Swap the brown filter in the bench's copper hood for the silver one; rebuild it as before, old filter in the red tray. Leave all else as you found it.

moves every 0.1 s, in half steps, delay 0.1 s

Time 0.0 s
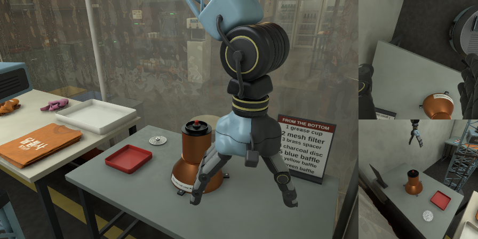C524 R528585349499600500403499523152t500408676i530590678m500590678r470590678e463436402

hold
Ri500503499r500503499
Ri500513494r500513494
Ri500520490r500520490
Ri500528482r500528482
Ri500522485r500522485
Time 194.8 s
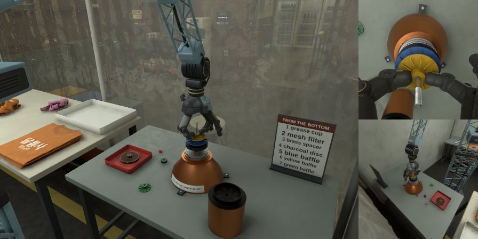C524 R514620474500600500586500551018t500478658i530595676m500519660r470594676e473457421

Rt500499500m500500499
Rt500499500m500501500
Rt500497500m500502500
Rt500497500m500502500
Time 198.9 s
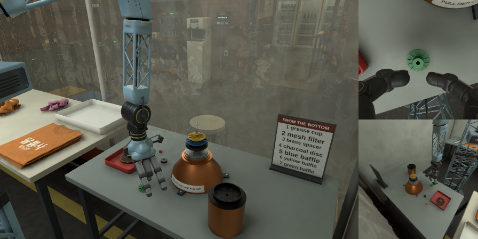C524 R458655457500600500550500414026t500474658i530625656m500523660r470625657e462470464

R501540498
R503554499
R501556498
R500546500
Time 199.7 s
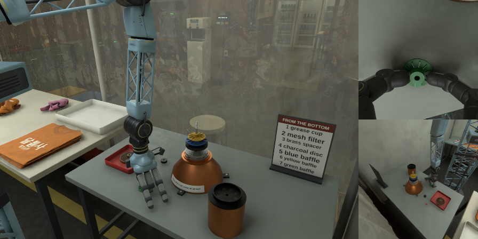C524 R459669457500600500551500414026t500474658i530625656m500523660r470625657e465485465

Rt500502500m500499500
Rt500505500m500496500
hold
Rt500504500m500496500
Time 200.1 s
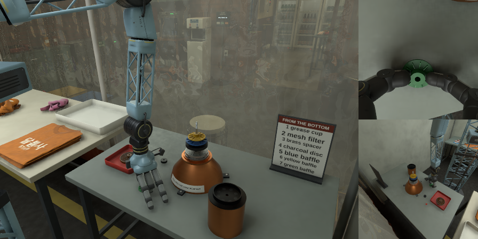C524 R458670457500600500551500414021t500477658i530625656m500521660r470625657e465485465

Rt500501499i500499501m500497499
Rt500506497i500494505m500487494r500494505
Rt500512493i500493506m500479488r500493506
Rt500514492i500493506m500477486r500493506
Rt500515492i500492506m500477487r500492506
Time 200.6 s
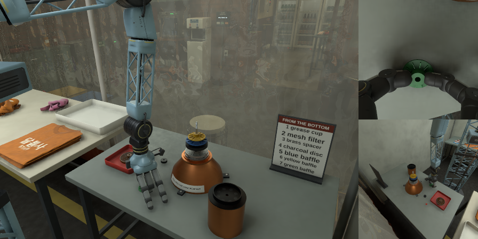C524 R458670457500600500551500414016t500479657i530620661m500518659r470620661e465485465

Ri500492506r500492506
Ri500492506r500492506
Ri500492505r500492505
Ri500492505r500492505
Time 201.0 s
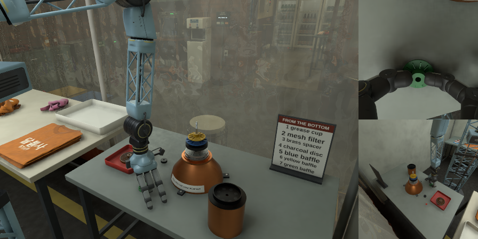C524 R459669457500600499550499414015t500479657i530614666m500518659r470614665e464485466

Rt500514493i500492505r500492505
R497500501i500492505r500492505
R497494501
R499490502i500492505r500492505
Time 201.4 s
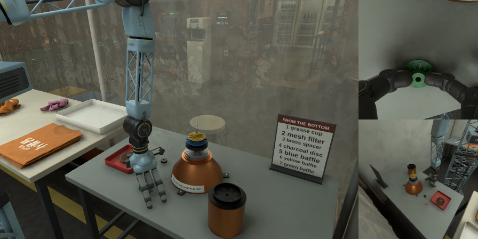C524 R459669457501600499551499414015t500479657i530610668m500518659r470610668e463485467

R499486502i500492505r500492505
R500482500i500492505r500492505
R500480500i500493504r500493504
R502468501500496500500
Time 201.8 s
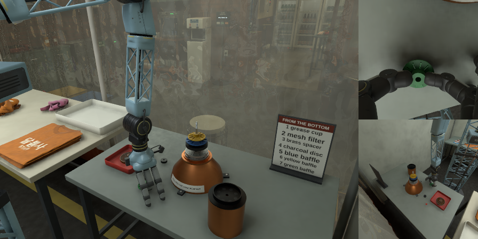C524 R458666457500600500551500414015t500479657i530600674m500518659r470601674e464482466

R505450503500490500500
R513424506500480500500
R520404505500466500500
R526390507500456500500
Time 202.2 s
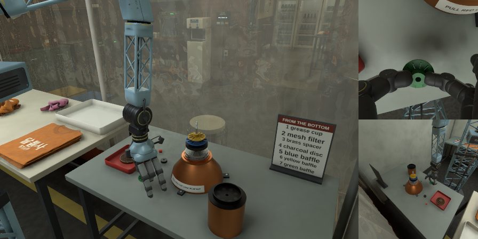C524 R460655458500600500559500419015t500479657i530597676m500518659r470598675e462472464

R528384508499452502500
R530384509499452502500
R530384509499450502500
R529384510500450500500
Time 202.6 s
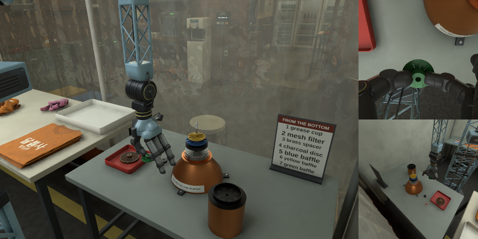C524 R466632459500600500582500443015t500479657i530597676m500518659r470598675e457450457

R528384508500452500500
R530386509500452500500e477410399
R533386511499450502500e482422388
R546398514499450502500
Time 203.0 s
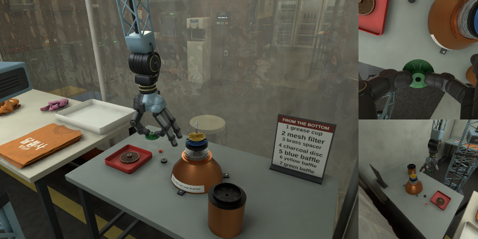C524 R471608461501600500597499474015t500479657i530597676m500518659r470598675e451429442

R565418521501448503500
R588448528501446503500
R607476532502448501500
R613500534502450501500
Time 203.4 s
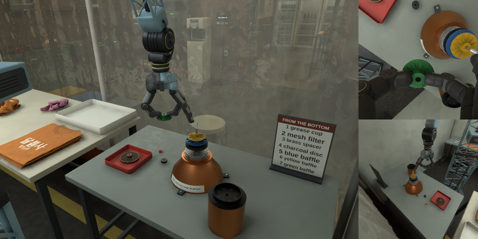C524 R485593465500600500599500511015t500479657i530597676m500518659r470598675e451422422

R614512536500452500500e560572464
R604520533500456500500e558576474
R590526529501462498500e549572485
R563530520501472498500e535558496
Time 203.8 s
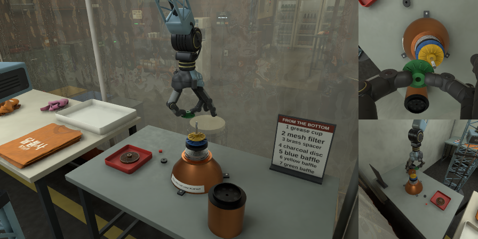C524 R509597473499600500589501545015t500479657i530597676m500518659r470598675e465439413

R533532511e523540505
R510526503501494498500e512522507
Re504508505
hold
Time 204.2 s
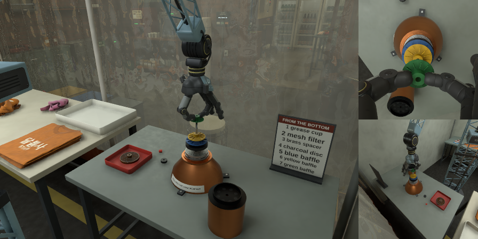C524 R514602474499600500586501551015t500479657i530597676m500518659r470598675e468445414

R500498500
hold
hold
R497504501
R497506501m500476486r500499500
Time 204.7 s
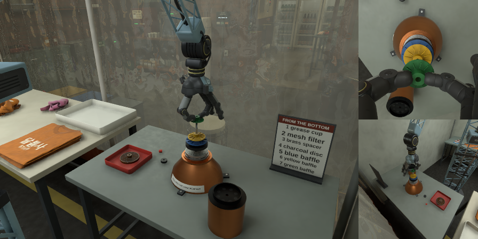C524 R514602474500600500586500551015t500479657i530597676m500518659r470598675e468445414

R497510501
R499510502
R497512501r500498501
R500510500
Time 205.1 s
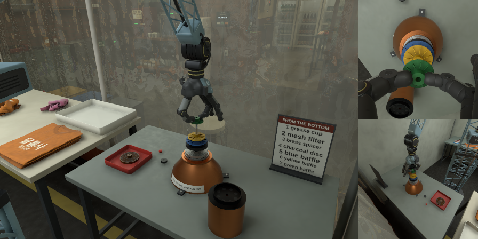C524 R514603474500600500586500551015t500479657i530597676m500518659r470597676e468446415

R500512500
R500512500
R497512501
R498510499
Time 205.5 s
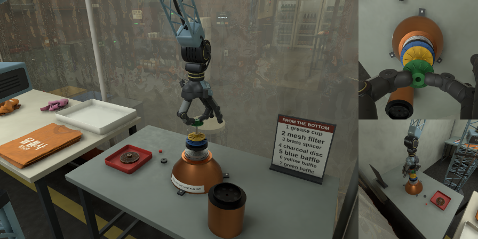C524 R514606474500600500586500551015t500479657i530597676m500518659r470595677e469447415

R500510500
R500512500
R499512502
R499510502
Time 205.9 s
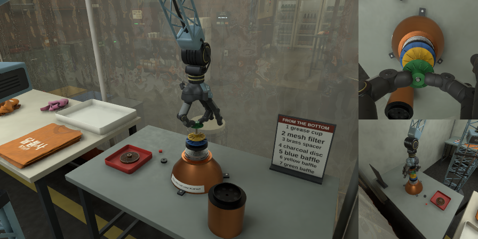C524 R514608474500600500586500551015t500479657i530597676m500518659r470595677e470449416

R500510500
R500510500
R500512500
R500512500
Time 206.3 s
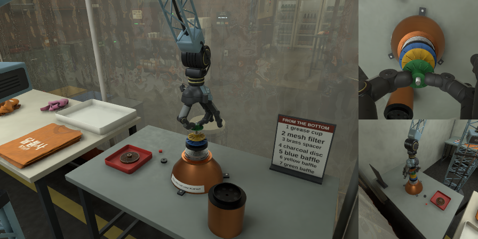C524 R514610474500600500586500551015t500479657i530597676m500518659r470595677e470450417

R497512501e504510500
R499510502e504508500
R500510500e503508502
R500510500e502506504
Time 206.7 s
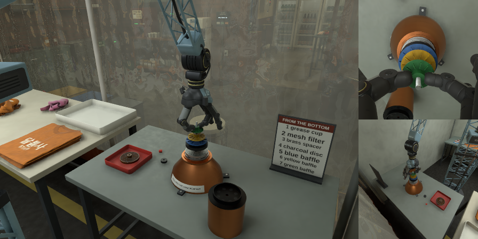C524 R513613474500600500586500551015t500479657i530597676m500518659r470595677e471452417

R500512500e502508504
R500510500e502506504
R499512502e502508504
R499510502e503508502
